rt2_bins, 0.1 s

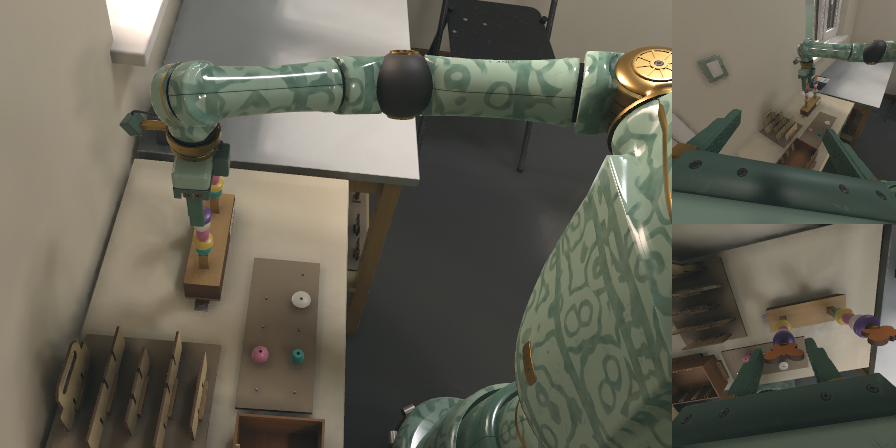R 633 -201 222, 0 -1 -100, 4 -100 1, 56. L 375 286 487, 63 -70 -34, -78 -53 -34, 110. Camera 497 376 953, -7 -61 -79, -99 -4 12

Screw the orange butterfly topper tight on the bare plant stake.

0 128 128 128 128 129 172 126 128 128 128 128 128 128 0
